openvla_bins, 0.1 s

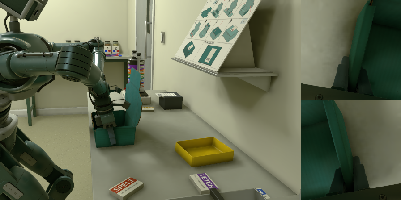R -148 158 1103, 18 94 29, 24 25 -94, 10. L -200 102 1315, 18 94 30, 24 25 -94, 10. Base. Camera 464, 2 -97 -26

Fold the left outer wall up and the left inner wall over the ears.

128 128 128 128 128 128 20 128 128 128 128 128 128 20 128 128 128
